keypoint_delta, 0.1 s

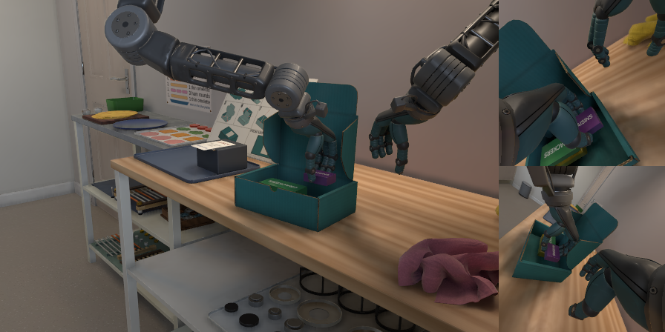R 281 237 910, 3 98 19, -31 -17 94, 60, tips 15 9 125, 21 84 125, 4 84 125, -12 84 122. L 154 287 980, 0 100 -1, -67 -1 -75, 38, tips 15 -20 124, 21 -73 125, 4 -72 126, -13 -72 122. Base. Camera 1250, 0 27 96, 100 0 0

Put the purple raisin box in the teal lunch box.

R500500500501501496499499504t500500500i500500500m500500500r500500500 L503528499510500511490500489t500493498i500504500m500502500r500502499 B500500500
